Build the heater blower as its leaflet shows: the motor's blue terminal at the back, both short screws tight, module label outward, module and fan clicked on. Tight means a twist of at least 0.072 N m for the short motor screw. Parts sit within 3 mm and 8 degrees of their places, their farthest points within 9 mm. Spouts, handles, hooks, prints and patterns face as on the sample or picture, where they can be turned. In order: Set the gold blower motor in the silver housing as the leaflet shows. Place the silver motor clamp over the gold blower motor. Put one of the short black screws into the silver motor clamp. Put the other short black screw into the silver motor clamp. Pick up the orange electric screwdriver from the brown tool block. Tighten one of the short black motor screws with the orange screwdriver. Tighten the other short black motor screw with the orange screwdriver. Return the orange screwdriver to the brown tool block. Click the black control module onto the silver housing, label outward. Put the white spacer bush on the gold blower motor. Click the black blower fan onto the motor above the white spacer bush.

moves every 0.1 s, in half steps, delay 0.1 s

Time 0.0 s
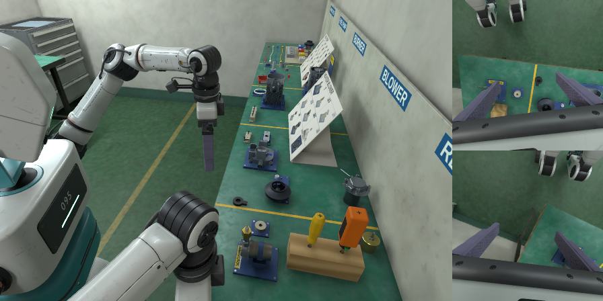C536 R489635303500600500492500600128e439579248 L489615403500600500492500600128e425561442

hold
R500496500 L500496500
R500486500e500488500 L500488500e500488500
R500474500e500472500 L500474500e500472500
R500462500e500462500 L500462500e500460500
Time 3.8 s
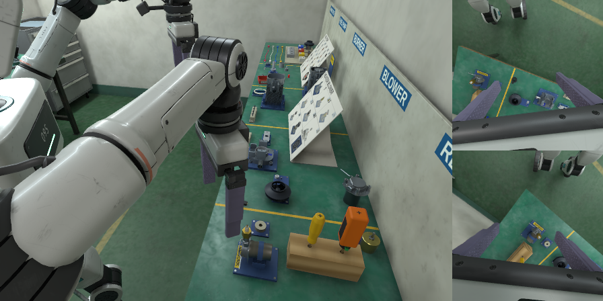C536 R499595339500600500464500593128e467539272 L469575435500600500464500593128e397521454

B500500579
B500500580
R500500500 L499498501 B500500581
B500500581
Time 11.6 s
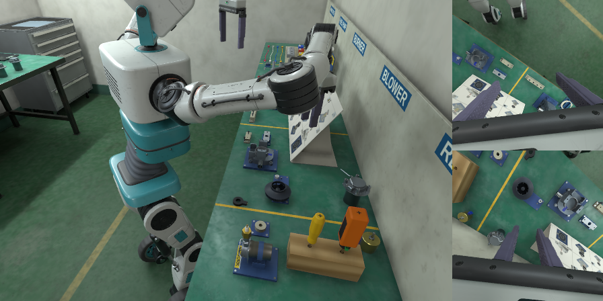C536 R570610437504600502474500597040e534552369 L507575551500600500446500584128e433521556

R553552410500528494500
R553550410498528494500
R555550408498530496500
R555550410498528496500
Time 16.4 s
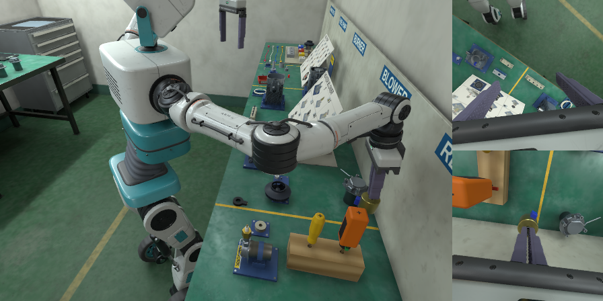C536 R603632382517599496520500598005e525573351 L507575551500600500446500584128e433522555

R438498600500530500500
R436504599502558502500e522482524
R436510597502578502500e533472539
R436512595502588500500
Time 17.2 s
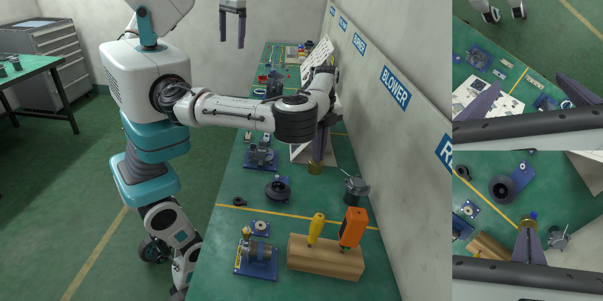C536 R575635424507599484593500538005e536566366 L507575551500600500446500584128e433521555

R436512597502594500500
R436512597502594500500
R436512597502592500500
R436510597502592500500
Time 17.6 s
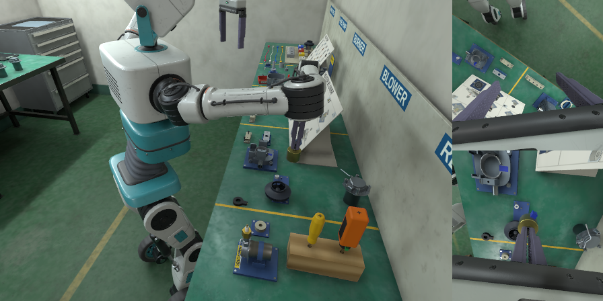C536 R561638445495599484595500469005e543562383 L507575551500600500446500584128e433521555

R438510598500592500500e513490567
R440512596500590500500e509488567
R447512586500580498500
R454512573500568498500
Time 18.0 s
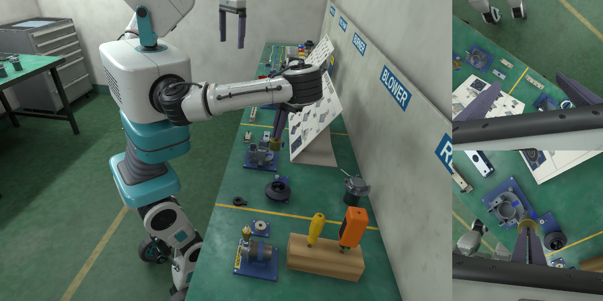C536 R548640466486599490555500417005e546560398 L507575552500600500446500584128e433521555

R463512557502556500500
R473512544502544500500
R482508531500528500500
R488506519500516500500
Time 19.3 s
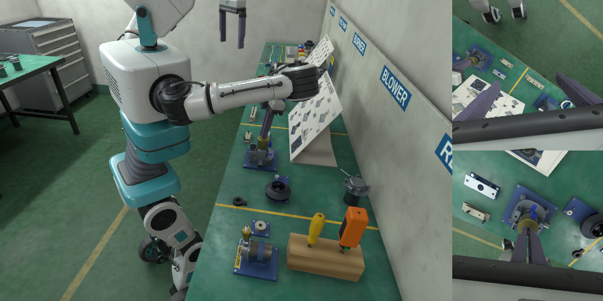C536 R540649479484599497516500401005e547562409 L507575551500600500446500584128e433521555

R498526500
R500522500
R500520500
R500516500
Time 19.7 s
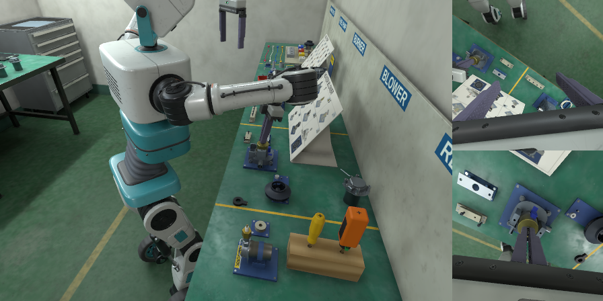C536 R539655479484599497517500401005e548566410 L507575551500600500446500584128e433521555

R500512498
hold
hold
hold
R500500500500500500525
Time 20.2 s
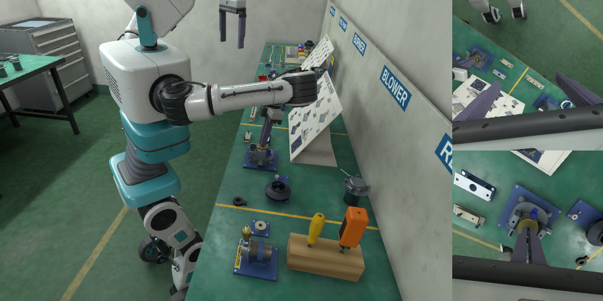C536 R539657479484599497517500401005e548567410 L507575551500600500446500584128e433521555

hold
hold
hold
hold
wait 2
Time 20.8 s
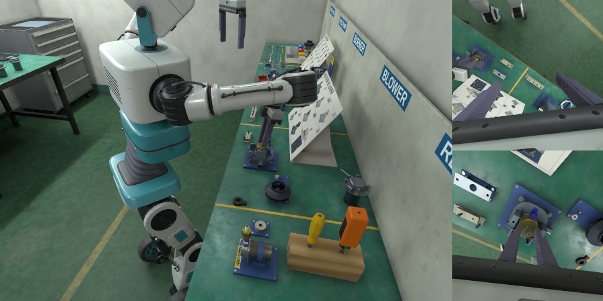C536 R539657479484599497517500401030e548567410 L507575551500600500446500584128e433521555

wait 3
R500488500
R502474504500496500518
R505456516500484498500
R509450537502468496500e493472538
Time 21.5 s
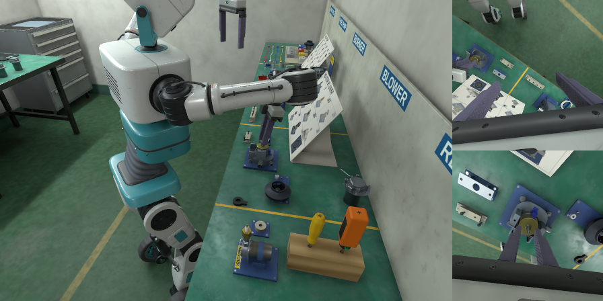C536 R540654480484599497519500402030e548566410 L507575551500600500446500584128e433521555

R519476566505440492500
R527512590505418490500
R528544598507412490500
R527560596509414491500
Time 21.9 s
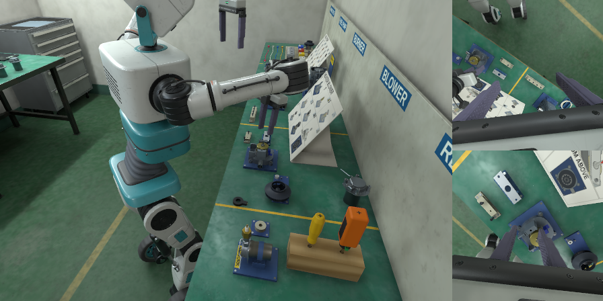C536 R544651495492599494563500422048e546565424 L507575551500600500446500584128e433521555

R524564584509426493500
R519560572508438495500
R516552557508450495500
R513542545508462497500
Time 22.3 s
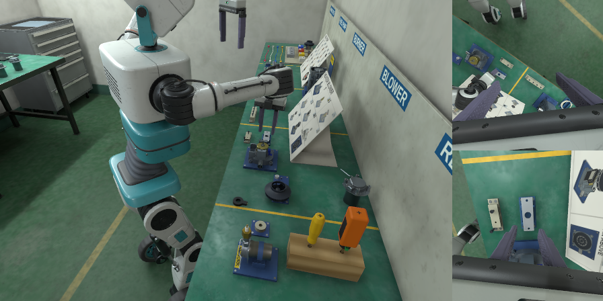C536 R549664512498600496593500464048e541575442 L507575551500600500446500584128e433521555

R508528529506476498500
R505516516504486498500
R503508508502492498500
hold
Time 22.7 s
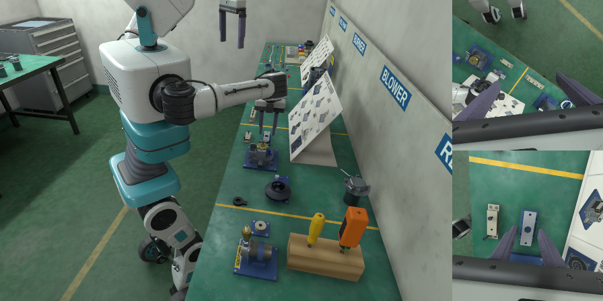C536 R550669518500600500598500481048e538581447 L507575551500600500446500584128e433521555

hold
hold
R500508500
R500514500500502500500
R500516500
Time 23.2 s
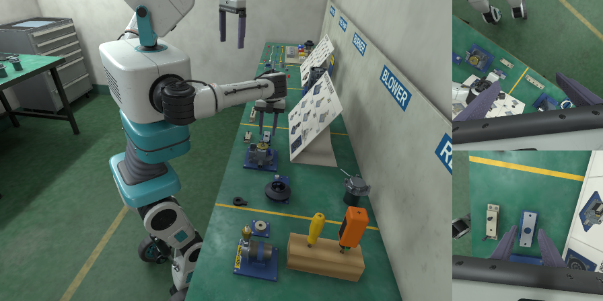C536 R550670518500600500598500481048e538581447 L507575551500600500446500584128e433521555

R500514500
hold
hold
R502500500500500500460
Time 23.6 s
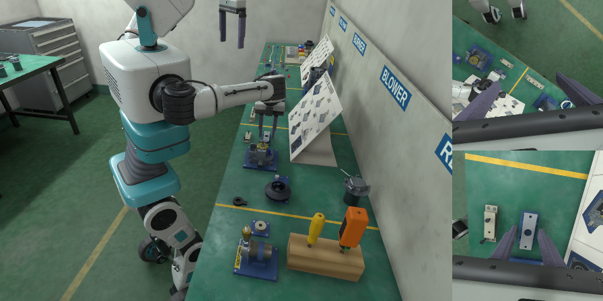C536 R550673518500600500598500481048e537583448 L507575551500600500446500584128e433521556

R502500498500500500460
R500500500500500500460
R500500500
hold
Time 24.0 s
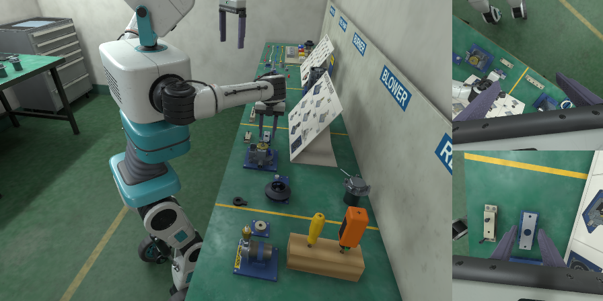C536 R550673518500600500598500481048e537583448 L507575551500600500446500584128e433521556

R500500500500500500469
hold
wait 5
R500488500
R498472498
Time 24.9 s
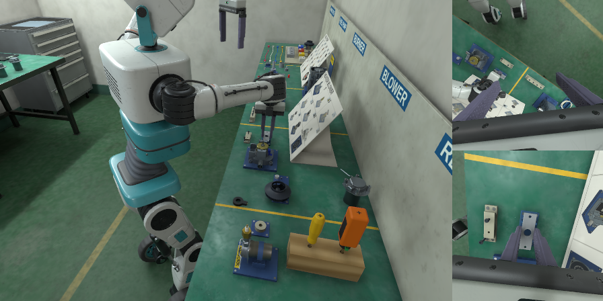C536 R550673518500600500598500481027e537583448 L507575551500600500446500584128e433521555

R497448488
R492430473
R488420449
R482422426
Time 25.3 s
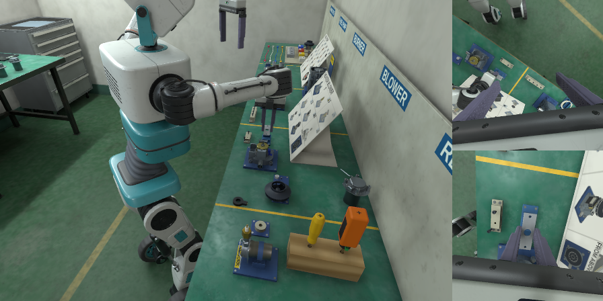C536 R549661514501600500598499481027e540576443 L507575552500600500446500584128e433521556

R477434408e527444408
R474452402e520450403
R473476406e515474411
R477496414e510492423
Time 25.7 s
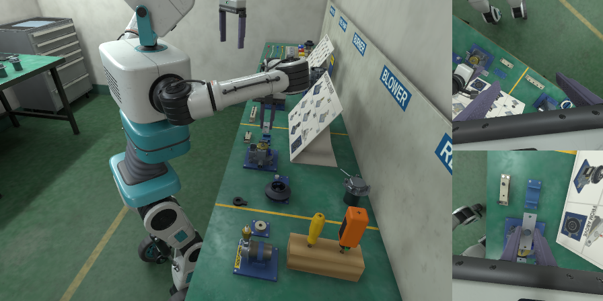C536 R544648495501600501598499481027e546564423 L507575551500600500446500584128e433521556

R481510432e505496440
R486518449
R493514467
R496508480
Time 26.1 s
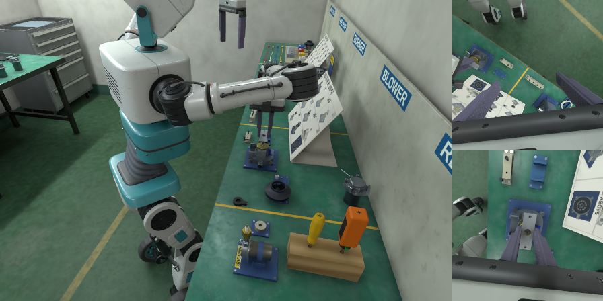C536 R540650481500600500598500481027e547563409 L507575551500600500446500584128e433521555

R497504492
hold
R500500500
hold
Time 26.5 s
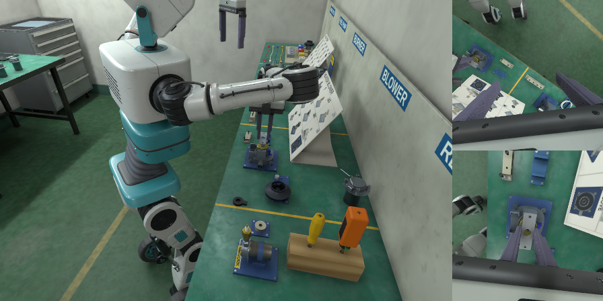C536 R540651479500600500598500481027e547564407 L507575551500600500446500584128e433521555

R500502500
R500510500
R500520500
R500528500
R500532500
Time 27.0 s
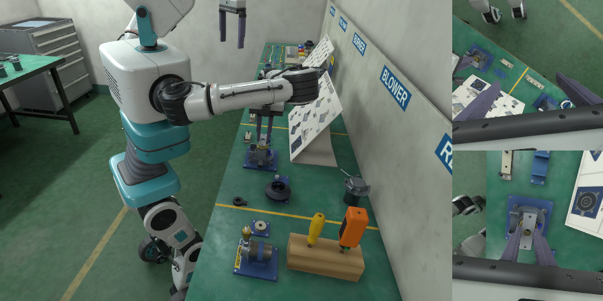C536 R540654479500600500598500481027e548565408 L507575551500600500446500584128e433521555

R500526500
R500516500
R500510500
R500508500
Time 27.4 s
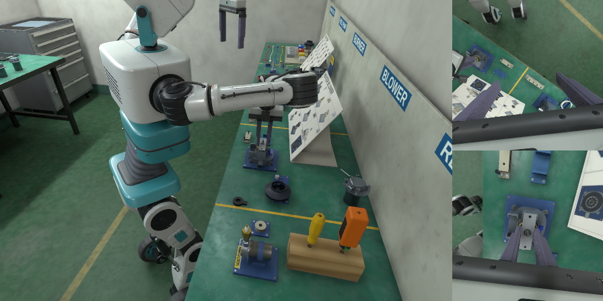C536 R540659479500600500598500481027e548567409 L507575551500600500446500584128e433521555

R500504500
R500502500
hold
hold
R500502500500500500510
R500502500500500500509
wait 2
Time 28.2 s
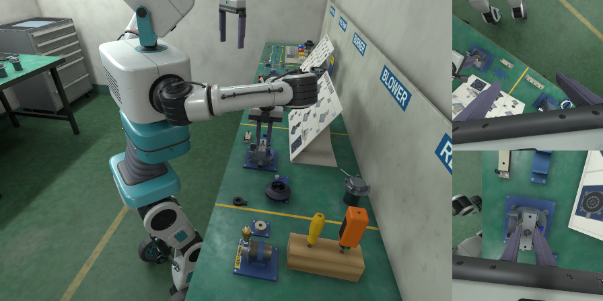C536 R540659479500600500598500481027e548568409 L507575551500600500446500584128e433521555

hold
hold
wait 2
R500490500 L492500505500498500500
R500476502500500500493 L479500510500496500500
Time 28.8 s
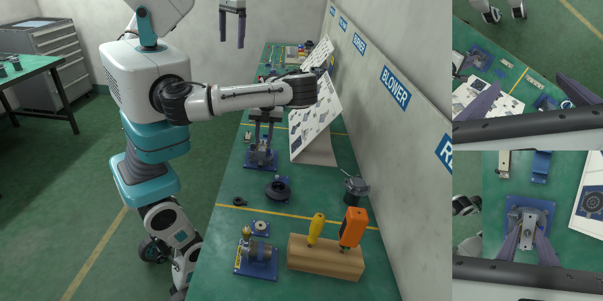C536 R540660479500600500598500481036e548568409 L507575551500600500446500584128e433521555

R497456514500504500500 L458500519500492500500
R494446532500506500500 L440500529500486500500
R485460561500512500500 L419500540500482500500
R479486589500518500500 L406500545500480502500e414520544
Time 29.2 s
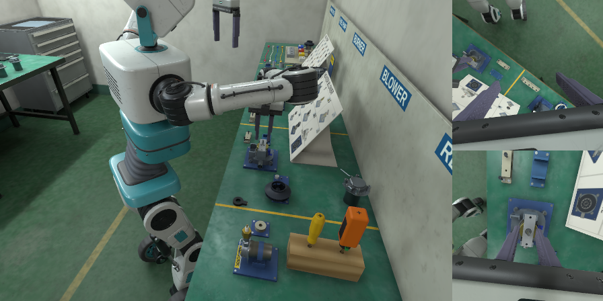C536 R539651482500600500598500478036e548564410 L499575555501600500441500581128e424521559

R476518600500522500500 L404500547500480502500e415526540
R476542600500522500500 L410500545500482502500e419534536
R479552593500520498500 L421500538500484502500e431538531
R481552587502518498500 L431498533500484502500
